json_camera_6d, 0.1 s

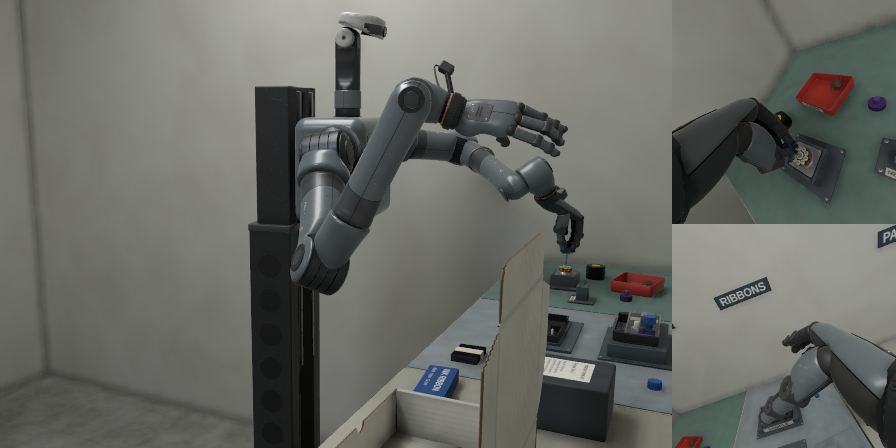R 344 -153 1193, 74 43 52, 58 -1 -82, 96, tips 17 -13 122, 29 106 123, 6 107 125, -18 107 121. L 603 58 1752, 0 99 17, -89 8 -44, 5, tips 17 -36 123, 25 -59 124, 6 -56 124, -14 -43 57. Base. Camera 1232, 0 -99 -17
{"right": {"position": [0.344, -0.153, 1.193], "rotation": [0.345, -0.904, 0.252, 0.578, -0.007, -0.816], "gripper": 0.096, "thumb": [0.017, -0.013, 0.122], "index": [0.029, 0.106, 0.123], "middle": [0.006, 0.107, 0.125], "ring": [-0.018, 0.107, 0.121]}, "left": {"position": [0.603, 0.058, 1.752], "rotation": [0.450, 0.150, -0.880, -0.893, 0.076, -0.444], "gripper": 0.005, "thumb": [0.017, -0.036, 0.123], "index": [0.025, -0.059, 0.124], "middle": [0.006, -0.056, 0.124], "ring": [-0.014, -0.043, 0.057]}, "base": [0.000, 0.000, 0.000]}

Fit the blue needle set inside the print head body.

{"right": {"position": [0.344, -0.153, 1.193], "rotation": [0.344, -0.904, 0.252, 0.578, -0.007, -0.816], "gripper": 0.096, "thumb": [0.017, -0.013, 0.122], "index": [0.029, 0.106, 0.124], "middle": [0.006, 0.107, 0.125], "ring": [-0.018, 0.107, 0.121]}, "left": {"position": [0.603, 0.061, 1.752], "rotation": [0.450, 0.152, -0.880, -0.893, 0.072, -0.444], "gripper": 0.000, "thumb": [0.018, -0.043, 0.121], "index": [0.025, -0.054, 0.123], "middle": [0.006, -0.054, 0.123], "ring": [-0.014, -0.043, 0.057]}, "base": [0.000, 0.000, 0.000]}
